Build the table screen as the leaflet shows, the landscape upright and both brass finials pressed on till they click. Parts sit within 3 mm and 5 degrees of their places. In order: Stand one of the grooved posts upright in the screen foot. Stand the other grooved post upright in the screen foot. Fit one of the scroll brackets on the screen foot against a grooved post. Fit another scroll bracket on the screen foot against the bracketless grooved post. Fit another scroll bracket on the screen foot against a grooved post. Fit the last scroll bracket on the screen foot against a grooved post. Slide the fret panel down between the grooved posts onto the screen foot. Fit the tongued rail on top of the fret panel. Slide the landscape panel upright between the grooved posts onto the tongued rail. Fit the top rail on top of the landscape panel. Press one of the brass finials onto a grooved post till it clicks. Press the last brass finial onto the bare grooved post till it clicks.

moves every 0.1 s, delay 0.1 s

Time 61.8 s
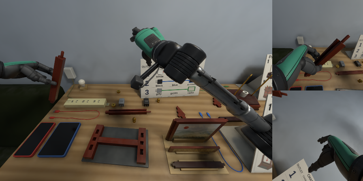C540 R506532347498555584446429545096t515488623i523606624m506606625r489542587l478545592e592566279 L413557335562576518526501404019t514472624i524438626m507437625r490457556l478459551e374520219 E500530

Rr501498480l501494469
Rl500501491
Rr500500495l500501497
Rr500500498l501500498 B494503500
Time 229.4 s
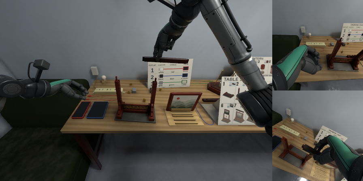C536 R517533356480598500503501600015t515531624i523561626m506561625r489542556l478542551e579541294 L439572337561577516526500403020t515471624i524435626m506436625r490460566l478461559e390584240 E500530

R451514516
R455526515501501501500
R461536514501502501500
R466541512e487509502
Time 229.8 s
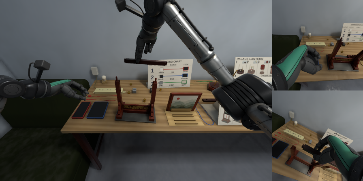C536 R498543362480598501506501600015t515531624i523561626m506561625r489542556l478542551e565543297 L439573337561577516526500403020t515471624i524435626m506436625r490460566l478461559e390584240 E500530

R477537508e497507500
R488529504
R495519501
R499511500
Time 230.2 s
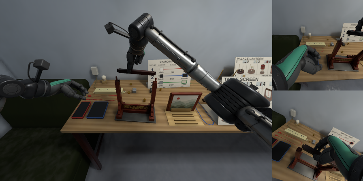C536 R491555365479598502506500600015t515531624i523561626m506561625r489542556l478542551e564546297 L439572337561577516526500403020t515471624i524435626m506436625r490460566l478461559e390584240 E500530

R500505500
hold
R500501500t501520493r500501500
hold
